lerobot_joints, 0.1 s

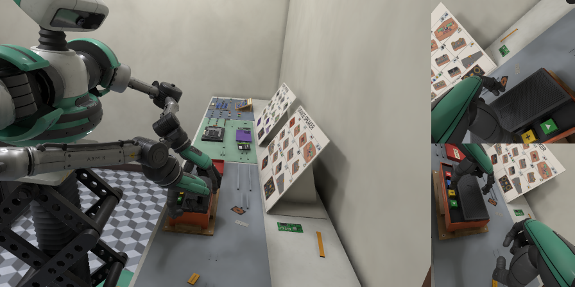R joints 103 84 -113 130 75 -42 10, 407 -215 929, 0 0 -100, 77 64 0, 10, tips 18 29 107, 18 64 108, 6 44 74, -10 41 66, -21 39 60. L joints 69 31 -88 118 28 -86 83, 426 -4 880, 1 0 -100, -100 9 -1, 83, tips 15 2 125, 24 -96 125, 6 -96 125, -10 -40 66, -21 -39 59. Torso joints 277. Base. Camera 453 -794 1347, 2 93 -37, 100 0 5
{"right_j1.pos": 103.2, "right_j2.pos": 83.6, "right_j3.pos": -112.5, "right_j4.pos": 129.9, "right_j5.pos": 75.3, "right_j6.pos": -41.6, "right_j7.pos": 10.2, "right_grip.pos": 10, "right_thumb_x.pos": 17.6, "right_thumb_y.pos": 29.4, "right_thumb_z.pos": 106.8, "right_index_x.pos": 17.9, "right_index_y.pos": 64.3, "right_index_z.pos": 107.5, "right_middle_x.pos": 6.3, "right_middle_y.pos": 43.6, "right_middle_z.pos": 74.2, "right_ring_x.pos": -9.7, "right_ring_y.pos": 40.6, "right_ring_z.pos": 66.3, "right_little_x.pos": -21.0, "right_little_y.pos": 38.7, "right_little_z.pos": 59.8, "left_j1.pos": 69.3, "left_j2.pos": 30.9, "left_j3.pos": -87.6, "left_j4.pos": 118.2, "left_j5.pos": 28.0, "left_j6.pos": -85.8, "left_j7.pos": 82.9, "left_grip.pos": 87, "left_thumb_x.pos": 15.1, "left_thumb_y.pos": 2.4, "left_thumb_z.pos": 124.6, "left_index_x.pos": 23.6, "left_index_y.pos": -95.8, "left_index_z.pos": 125.4, "left_middle_x.pos": 6.2, "left_middle_y.pos": -96.0, "left_middle_z.pos": 125.4, "left_ring_x.pos": -9.9, "left_ring_y.pos": -39.9, "left_ring_z.pos": 66.0, "left_little_x.pos": -21.4, "left_little_y.pos": -39.4, "left_little_z.pos": 59.2, "t1.pos": 277.1, "forward.pos": 0.0, "left.pos": 0.0, "turn_left.pos": 0.0}

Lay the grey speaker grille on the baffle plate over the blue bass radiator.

{"right_j1.pos": 103.2, "right_j2.pos": 83.6, "right_j3.pos": -112.5, "right_j4.pos": 129.9, "right_j5.pos": 75.3, "right_j6.pos": -41.6, "right_j7.pos": 10.1, "right_grip.pos": 10, "right_thumb_x.pos": 17.6, "right_thumb_y.pos": 30.2, "right_thumb_z.pos": 106.8, "right_index_x.pos": 17.9, "right_index_y.pos": 63.4, "right_index_z.pos": 107.4, "right_middle_x.pos": 6.3, "right_middle_y.pos": 43.9, "right_middle_z.pos": 73.8, "right_ring_x.pos": -9.8, "right_ring_y.pos": 40.7, "right_ring_z.pos": 65.9, "right_little_x.pos": -20.7, "right_little_y.pos": 38.6, "right_little_z.pos": 59.9, "left_j1.pos": 68.7, "left_j2.pos": 30.8, "left_j3.pos": -88.0, "left_j4.pos": 117.7, "left_j5.pos": 27.1, "left_j6.pos": -85.2, "left_j7.pos": 83.2, "left_grip.pos": 86, "left_thumb_x.pos": 15.2, "left_thumb_y.pos": 1.5, "left_thumb_z.pos": 124.6, "left_index_x.pos": 23.5, "left_index_y.pos": -95.0, "left_index_z.pos": 125.3, "left_middle_x.pos": 6.2, "left_middle_y.pos": -95.4, "left_middle_z.pos": 125.3, "left_ring_x.pos": -9.9, "left_ring_y.pos": -39.9, "left_ring_z.pos": 66.1, "left_little_x.pos": -21.2, "left_little_y.pos": -39.5, "left_little_z.pos": 59.3, "t1.pos": 277.2, "forward.pos": 0.0, "left.pos": 0.2, "turn_left.pos": 0.0}
